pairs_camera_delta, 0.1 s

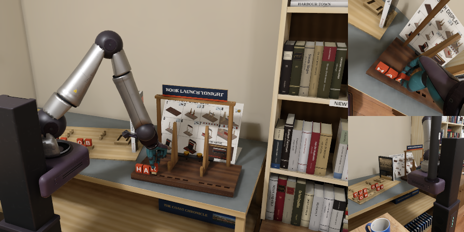R -86 212 1469, 1 94 35, 33 -33 88, 11, tips 16 33 124, 24 58 126, 6 59 125, -10 43 56, -22 42 51. Base. Camera 802, -1 -93 -36

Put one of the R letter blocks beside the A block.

position x=+1 y=+3 z=+2 rotation rx=+1.5 ry=+1.8 rz=+0.9 grip=-11 thumb thumb_x=+3 thumb_y=+20 thumb_z=-7 index index_x=-2 index_y=-11 index_z=-4 middle middle_x=-1 middle_y=-8 middle_z=-4 ring ring_x=+0 ring_y=-1 ring_z=+0 little little_x=+1 little_y=+0 little_z=+0
